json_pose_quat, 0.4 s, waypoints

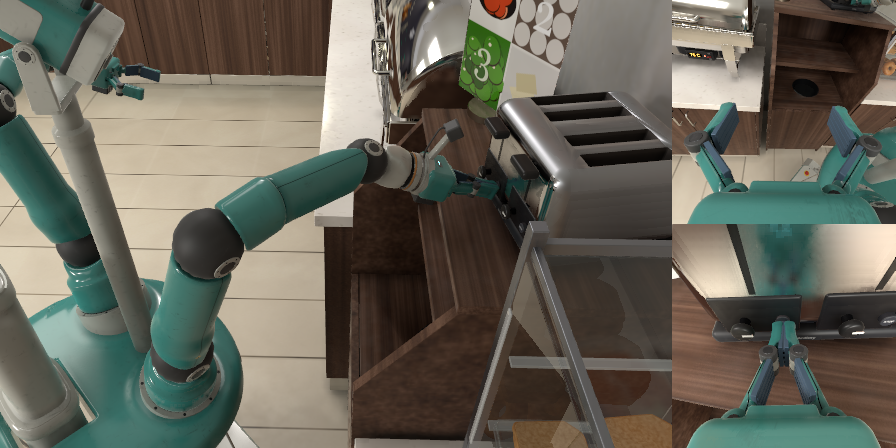R 558 -445 1286, 77 -53 -35, -57 -82 0, 0. L 333 293 1287, 63 -73 -27, -74 -67 10, 96. Camera -168 -827 1872, 52 55 -65, 72 -69 0
{"right": {"position": [0.558, -0.445, 1.286], "rotation": [0.169, 0.783, -0.244, 0.546], "gripper": 0.000}, "left": {"position": [0.333, 0.293, 1.287], "rotation": [0.281, 0.740, -0.296, 0.535], "gripper": 0.096}}

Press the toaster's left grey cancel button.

{"right": {"position": [0.529, -0.425, 1.289], "rotation": [0.169, 0.778, -0.242, 0.555], "gripper": 0.040}, "left": {"position": [0.334, 0.292, 1.286], "rotation": [0.281, 0.740, -0.296, 0.534]}}
